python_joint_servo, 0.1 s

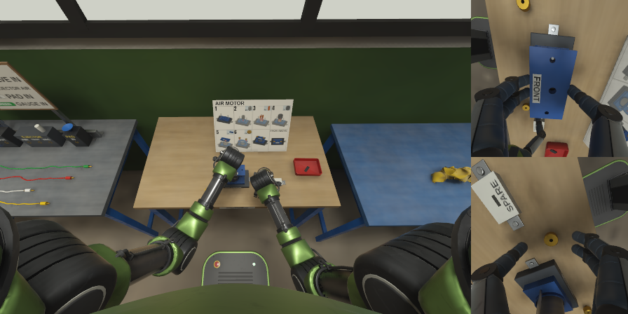R joints -20 -6 96 -28 -61 -133, 469 -127 41, 0 0 -100, -94 33 0, 69, tips 0 -44 145, 12 43 147, -12 42 146. L joints -29 8 93 -20 -66 -148, 531 13 117, 0 0 -100, 100 1 0, 53, tips 0 35 145, 12 -35 146, -12 -35 146. Torso joints 816. Base. Head 0 58. Camera 102 0 927, 53 0 -85, 0 -100 0
right.servo_j([-0.350, -0.103, 1.679, -0.487, -1.057, -2.323])
right.gripper.move(0.069)
right.move_thumb(0.000, -0.044, 0.145)
right.move_index(0.012, 0.043, 0.147)
right.move_middle(-0.012, 0.042, 0.146)
left.servo_j([-0.502, 0.135, 1.630, -0.352, -1.153, -2.588])
left.gripper.move(0.053)
left.move_thumb(0.000, 0.035, 0.145)
left.move_index(0.012, -0.035, 0.146)
left.move_middle(-0.012, -0.035, 0.146)
torso.move(0.816)
base.move(0.000, 0.000, 0.000)
head.move(-0.001, 1.014)

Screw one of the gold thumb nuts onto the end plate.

right.gripper.move(0.070)
right.move_middle(-0.012, 0.043, 0.147)
left.servo_j([-0.502, 0.138, 1.623, -0.353, -1.149, -2.587])
left.gripper.move(0.039)
left.move_thumb(0.000, 0.015, 0.140)
left.move_index(0.012, -0.015, 0.141)
left.move_middle(-0.012, -0.017, 0.143)
